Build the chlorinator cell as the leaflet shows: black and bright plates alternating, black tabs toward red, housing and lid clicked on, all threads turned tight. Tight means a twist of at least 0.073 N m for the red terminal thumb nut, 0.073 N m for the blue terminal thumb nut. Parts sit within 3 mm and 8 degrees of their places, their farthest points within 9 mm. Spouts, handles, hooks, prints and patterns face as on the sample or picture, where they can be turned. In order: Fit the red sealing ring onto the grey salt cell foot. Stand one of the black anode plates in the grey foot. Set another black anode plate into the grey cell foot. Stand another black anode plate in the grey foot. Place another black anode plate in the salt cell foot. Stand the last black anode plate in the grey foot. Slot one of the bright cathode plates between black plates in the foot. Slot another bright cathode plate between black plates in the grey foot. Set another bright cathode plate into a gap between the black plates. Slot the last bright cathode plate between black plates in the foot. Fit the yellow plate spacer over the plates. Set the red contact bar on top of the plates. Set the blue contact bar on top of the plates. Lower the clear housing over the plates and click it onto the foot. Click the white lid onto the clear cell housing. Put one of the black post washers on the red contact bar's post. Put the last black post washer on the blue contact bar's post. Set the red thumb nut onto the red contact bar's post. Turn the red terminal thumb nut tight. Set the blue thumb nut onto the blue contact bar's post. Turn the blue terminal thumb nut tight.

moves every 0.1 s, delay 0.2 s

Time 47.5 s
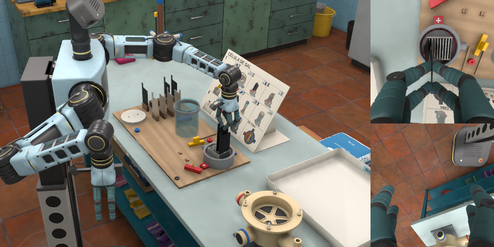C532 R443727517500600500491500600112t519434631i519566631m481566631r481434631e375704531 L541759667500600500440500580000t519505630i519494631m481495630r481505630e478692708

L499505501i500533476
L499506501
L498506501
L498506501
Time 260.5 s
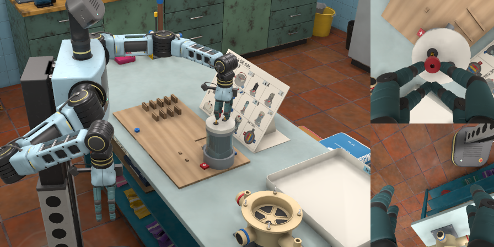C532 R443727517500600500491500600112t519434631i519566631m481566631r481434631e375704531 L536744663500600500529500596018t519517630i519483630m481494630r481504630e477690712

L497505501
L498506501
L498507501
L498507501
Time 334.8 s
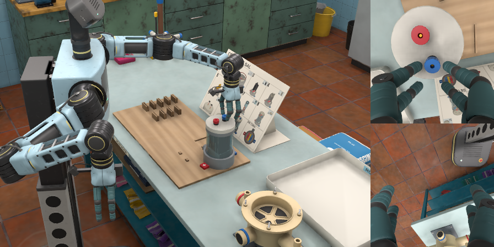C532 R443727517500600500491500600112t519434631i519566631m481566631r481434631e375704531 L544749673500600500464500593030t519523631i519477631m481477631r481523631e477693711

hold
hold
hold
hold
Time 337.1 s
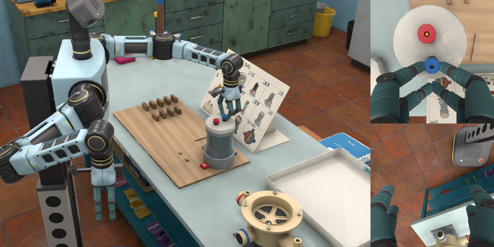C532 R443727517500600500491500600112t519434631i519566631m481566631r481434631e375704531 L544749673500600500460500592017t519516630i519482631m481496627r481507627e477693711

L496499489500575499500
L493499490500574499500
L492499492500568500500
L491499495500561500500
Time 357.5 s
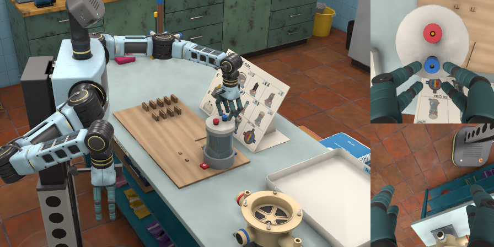C532 R443727517500600500491500600112t519434631i519566631m481566631r481434631e375704531 L543750674500600499438501578031t518524631i519476631m481477631r481523631e476693713

Lt500494499i500506500m500505500r500495500
Li500511500m500510500r500490500
Lt500494500i500505500m500506500r500494500
Lt500498500i500502500m500504500r500496500
Lt500497499i500506498m500503499r500497499
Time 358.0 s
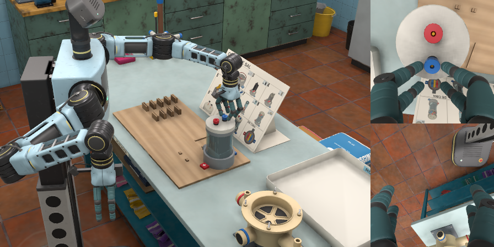C532 R443727517500600500491500600112t519434631i519566631m481566631r481434631e375704531 L543750674500600499437501578023t518519631i519481631m481481631r481519631e476693713

Lt500491496i500518493m500514494r500486494
Lt500484493i500528487m500523489r500477489
Lt500482492i500530485m500523487r500476487
Lt500481492m500517491r500483491
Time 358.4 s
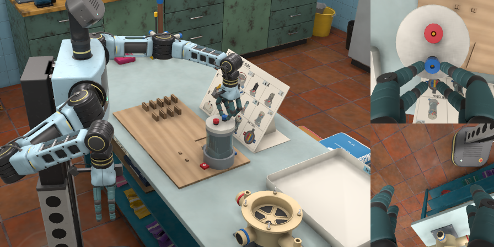C532 R443727517500600500491500600112t519434631i519566631m481566631r481434631e375704531 L543750674500600499437501578019t518518631i519482631m481488630r481513630e476693713

hold
hold
hold
L499499501500503500500
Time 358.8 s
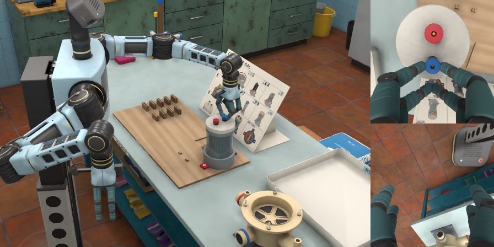C532 R443727517500600500491500600112t519434631i519566631m481566631r481434631e375704531 L543750674500600499437501578017t518517630i519483631m481495627r481505627e476693713

L500499499500517500500
L502499496500534500500
L502499493500553500500
L501499490500567500500
L499499488500575500500
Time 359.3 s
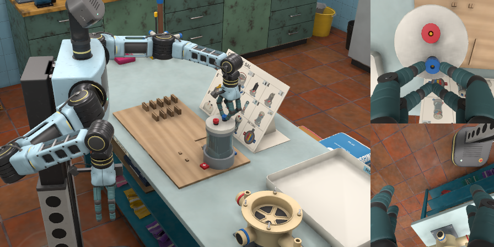C532 R443727517500600500491500600112t519434631i519566631m481566631r481434631e375704531 L543750674500600499449501586017t518517630i519483631m481495627r481505627e477693712

L497499488500579500500
L495499489500580500500
L492499491500579500500
L492499493499568500500
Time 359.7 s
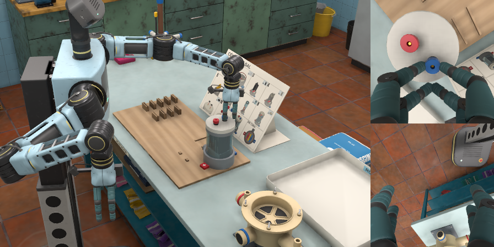C532 R443727517500600500491500600112t519434631i519566631m481566631r481434631e375704531 L544750670499600500522500598017t518517630i519483631m481495627r481505627e477693709

L492499496499555500500
L493499497499545500500
L493499499500537500500
L495499499500526500500
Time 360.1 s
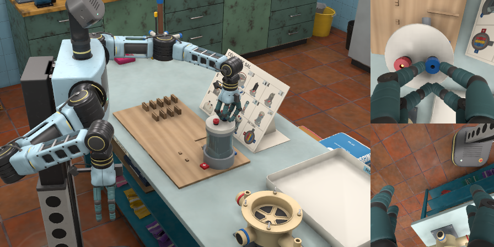C532 R443727517500600500491500600112t519434631i519566631m481566631r481434631e375704531 L542750668499600500580501560017t518517630i519483631m481495627r481505627e478692709

L496499500500515500500
hold
hold
hold
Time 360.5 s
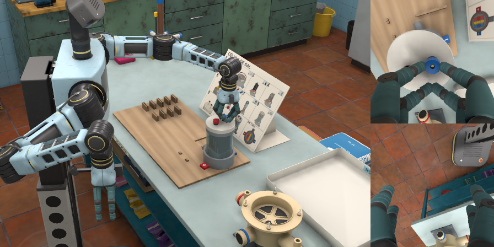C532 R443727517500600500491500600112t519434631i519566631m481566631r481434631e375704531 L540750667499600500597501525017t518517630i519483631m481495627r481505627e477692710

hold
Lt500486495i500523490m500512494r500487494
Lt500495498i500508497m500504498r500496498
Lt500501500i500499500m500499500r500501500
Lt500503500i500497500m500497500r500503500
Lt500505500i500495500m500495500r500505500
Lt500506501i500495500m500489502r500511502
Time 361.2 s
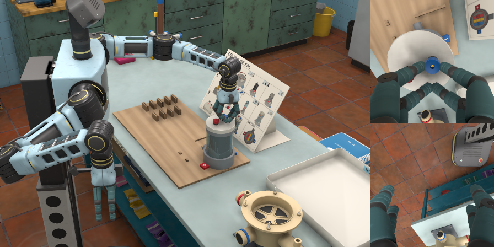C532 R443727517500600500491500600112t519434631i519566631m481566631r481434631e375704531 L540750667499600500597501523020t518518630i519482631m481494628r481506628e477692710

Lt500504501m500488503r500512503
L499500501t500501501i500498500m500489503r500511503
L499500501500497499500m500493502r500507502
L501500502500485499500m500495501r500505501
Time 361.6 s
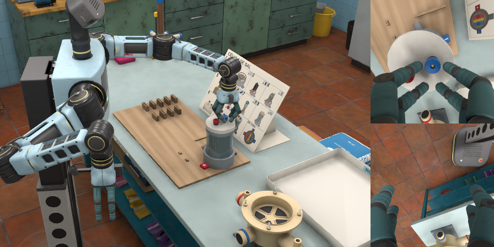C532 R443727517500600500491500600112t519434631i519566631m481566631r481434631e375704531 L540750667499600500597501523031t518524631i519477631m481485629r481515629e477692710

L504499503500469500500
L506499505500452500500
L507499507500439500500
L507499509500431500500
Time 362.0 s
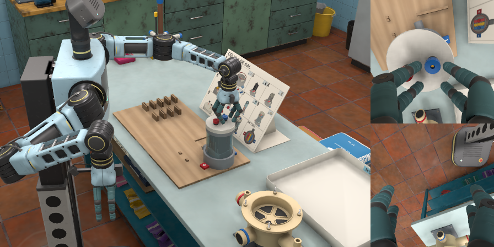C532 R443727517500600500491500600112t519434631i519566631m481566631r481434631e375704531 L541750667499600500594501535031t518524631i519476631m481478631r481522631e477692710

L506499511500428500500
L503499512500427500500
L501500513500428500500
L499500512500433500500
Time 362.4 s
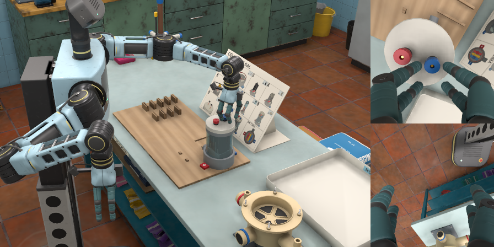C532 R443727517500600500491500600112t519434631i519566631m481566631r481434631e375704531 L543750669499600500550501587031t518524631i519476631m481477631r481523631e478692708

L498500510500440500500
L496499509500446500500
L495499508500451500500
L496499506500465500500
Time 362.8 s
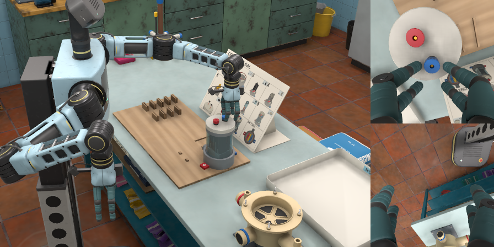C532 R443727517500600500491500600112t519434631i519566631m481566631r481434631e375704531 L544750672500600499478501598031t518524631i519476631m481477631r481523631e477693710

L497499504500479500500
hold
hold
hold
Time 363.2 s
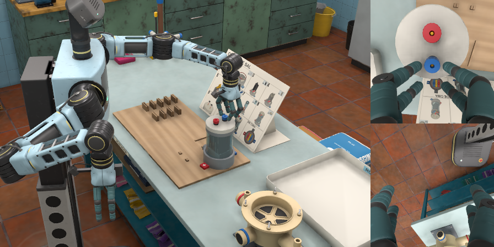C532 R443727517500600500491500600112t519434631i519566631m481566631r481434631e375704531 L543749674500600499439501579031t518524631i519476631m481477631r481523631e477693713

hold
L498501501t500494500i500506500m500506500r500494500
Lm500510500r500490500
Lt500494500i500506500m500505500r500495500
Lt500494500i500506500m500505500r500495500
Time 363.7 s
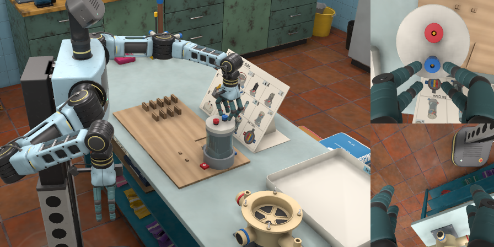C532 R443727517500600500491500600112t519434631i519566631m481566631r481434631e375704531 L543749674500600499437500577029t518523631i519477631m481478631r481522631e477693713

Lt500495498i500507497m500504498r500495498
Lt500489495i500518493m500515494r500485494
Lt500483492i500528486m500523488r500477488
Lt500482491i500529485m500522488r500478488
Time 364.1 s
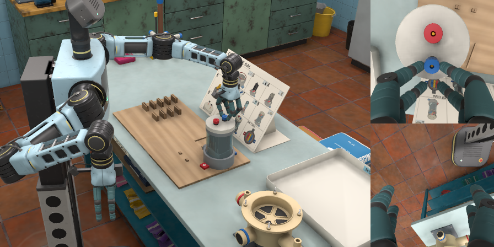C532 R443727517500600500491500600112t519434631i519566631m481566631r481434631e375704531 L543750674500600499437500578020t518517632i519481632m481485631r481515631e476693713

Lt500481492i500530485m500517491
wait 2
L499499500500502500500
L500499499500511500500
L501499498500521500500
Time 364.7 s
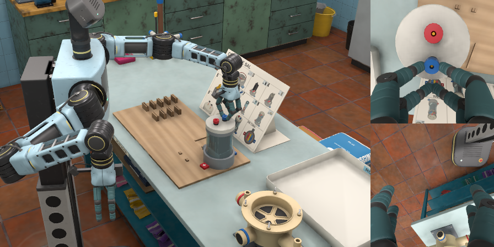C532 R443727517500600500491500600112t519434631i519566631m481566631r481434631e375704531 L543750674500600499437500578017t518516630i519482631m481495627r481505627e476693713

L501499497500528500500
L501499496500532500500
L500499496500534500500
L500499495500534500500
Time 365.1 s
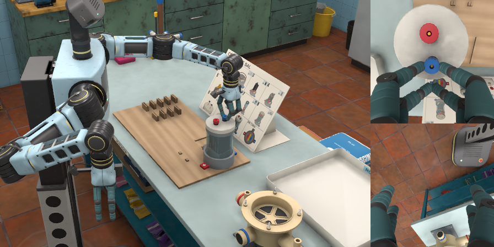C532 R443727517500600500491500600112t519434631i519566631m481566631r481434631e375704531 L543750674500600499447500585017t518516630i519482631m481495627r481505627e477693712

L499499495500534500500
L499499495500534500500
L499499496500534500500
L498499495500535500500
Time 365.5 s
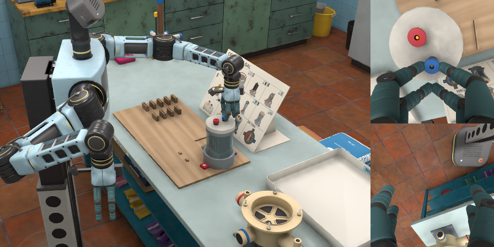C532 R443727517500600500491500600112t519434631i519566631m481566631r481434631e375704531 L544750672499600500486500599017t518516630i519482631m481495627r481505627e477693710

L497499495500535500500
L497499496499534500500
L497499496499534500500
L496499496500534500500
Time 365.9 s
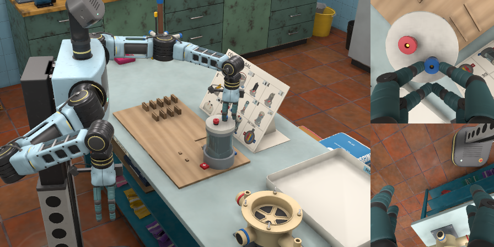C532 R443727517500600500491500600112t519434631i519566631m481566631r481434631e375704531 L544750670499600500523500597017t518516630i519482631m481495627r481505627e478693708

L496499496500534499500
L495499497500534499500
L495499497500534500500
L494499498500534500500
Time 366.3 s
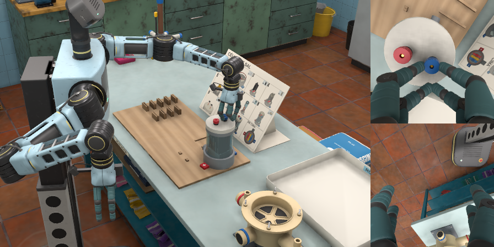C532 R443727517500600500491500600112t519434631i519566631m481566631r481434631e375704531 L543750668499600500557501582017t518516630i519482631m481495627r481505627e478693708

L494499498500534500500
L494499498500534500500
L493499498500535500500
L493499499500533500500
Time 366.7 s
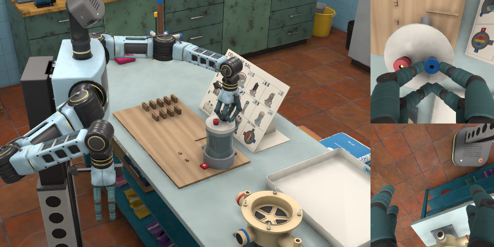C532 R443727517500600500491500600112t519434631i519566631m481566631r481434631e375704531 L542750667500600500583500556017t518516630i519482631m481495627r481505627e477692709

L495499500500524500500
hold
hold
hold
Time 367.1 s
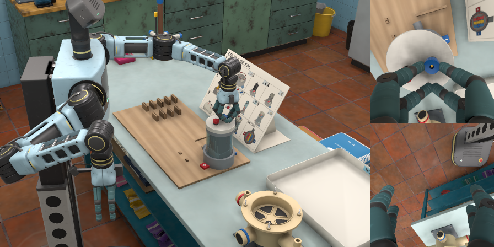C532 R443727517500600500491500600112t519434631i519566631m481566631r481434631e375704531 L540750667500600500597500524017t518516630i519482631m481495627r481505627e477692710

hold
Lt500482493i500531484
L498499501500501500500
L498499501500505500500
L497499501500509500500
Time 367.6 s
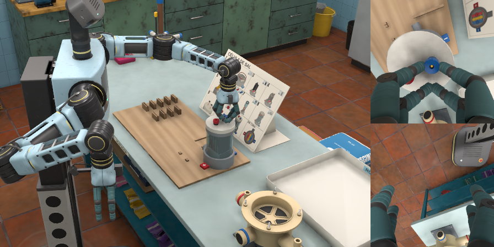C532 R443727517500600500491500600112t519434631i519566631m481566631r481434631e375704531 L540750667500600500598500519017t518516630i519482631m481495627r481505627e477692710

hold
hold
hold
hold
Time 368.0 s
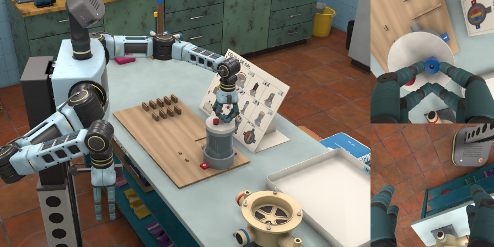C532 R443727517500600500491500600112t519434631i519566631m481566631r481434631e375704531 L540750667500600501599500512017t518516631i519483631m481495627r481505627e477692710

L498499501500501500500
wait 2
L498499501500505500500
L497499501500508500500
L497499501500508500500
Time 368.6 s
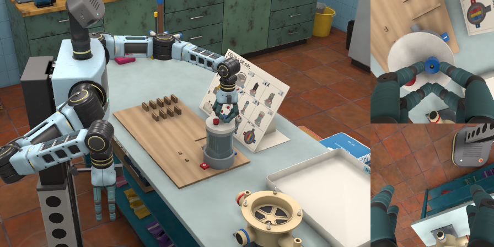C532 R443727517500600500491500600112t519434631i519566631m481566631r481434631e375704531 L540750667500600501599500511017t518516631i519483631m481495627r481505627e477692711

hold
hold
hold
hold
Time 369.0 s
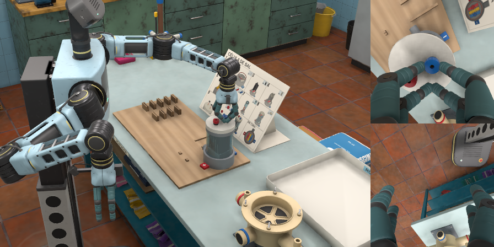C532 R443727517500600500491500600112t519434631i519566631m481566631r481434631e375704531 L539750667500600501600500503017t519516631i519483631m481495627r481505627e477692711

L498499501499505500500
L498499501499508500500
L497499501500508500500
hold
hold
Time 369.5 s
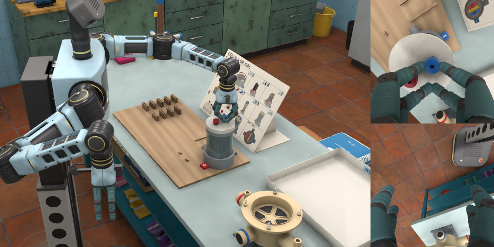C532 R443727517500600500491500600112t519434631i519566631m481566631r481434631e375704531 L539750667500600500600500500017t519516631i519483631m481495627r481505627e477692711

hold
hold
L498499501500505500500
L497499501500509500500
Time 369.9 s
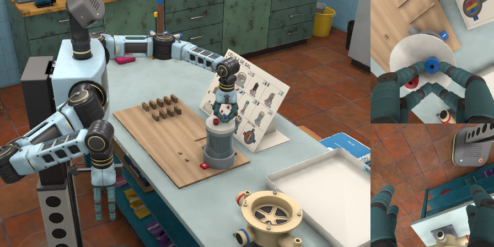C532 R443727517500600500491500600112t519434631i519566631m481566631r481434631e375704531 L539750667500600501600501496017t519516631i519483631m481495627r481505627e477692711

hold
hold
hold
hold
